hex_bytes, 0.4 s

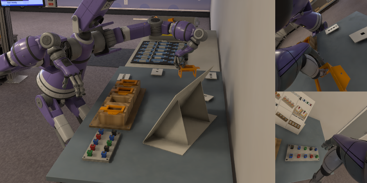R -272 596 1424, 0 100 0, 76 0 -65, 96, tips 15 -12 123, 21 106 124, 4 106 125, -13 107 122. L 254 718 2061, 0 100 0, 100 0 7, 6, tips 16 -36 124, 24 -57 125, 6 -56 125, -10 -42 56. Base. Camera 843, 0 39 92, 100 0 0

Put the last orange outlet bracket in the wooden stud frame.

8008008008008008000008008008008008008008008008008008008006666645D07F77FC474FFF800800800800800800800800800800800800800800800
